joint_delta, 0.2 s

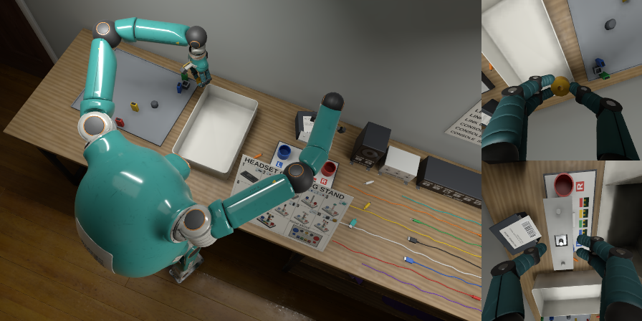R joints 110 51 -92 51 -71 89 2, 626 -276 229, -2 -1 -100, -94 -33 2, 46, tips 0 -32 145, 12 31 146, -12 31 146. L joints 113 69 -84 99 -72 90 138, 485 213 268, 0 0 -100, 9 100 0, 21, tips 0 19 145, 12 -19 146, -12 -19 146. Torso joints 459. Base. Camera -119 -472 1492, 34 24 -91, 67 -74 6

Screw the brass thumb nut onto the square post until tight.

R531541505592509496648501t500500500i500500500m500500500 L500500500500500500500485t500485494i500514495m500512496 B500500500
